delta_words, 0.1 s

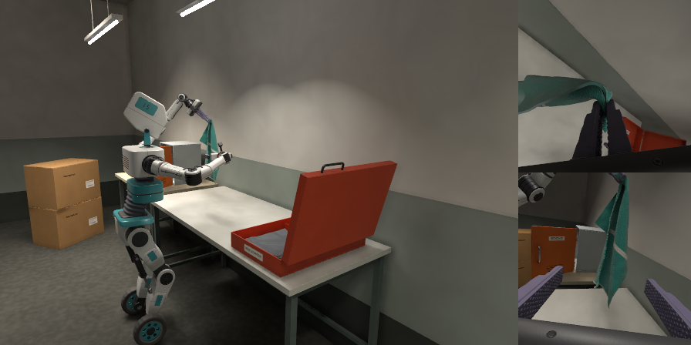R -290 313 2230, -33 7 94, 94 -1 33, 128. L -383 86 2538, 76 65 -7, 63 -76 -15, 8. Base. Camera 1512, 0 19 98, 100 -1 0

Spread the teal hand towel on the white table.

R right 0 L right 0 tipaway 0 close 1 B500500500
